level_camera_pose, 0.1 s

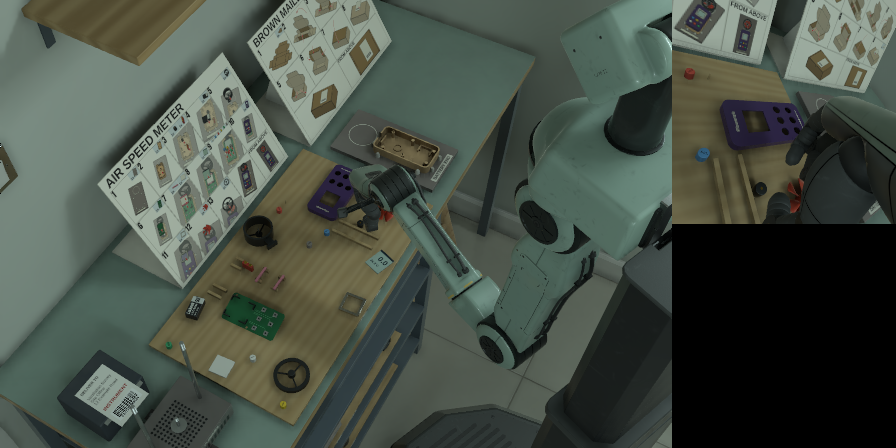R 45 1456 1086, 1 100 0, -25 0 97, 20, tips 22 28 129, 23 84 130, 8 52 90, -14 49 80. Base. Camera 2288, -1 81 59, 100 1 0
R511864521501600500475500597020t500500500i500500500m500500500r500500500 B500500500

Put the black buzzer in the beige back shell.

R511865521500600500474500597014t500504500i500495500
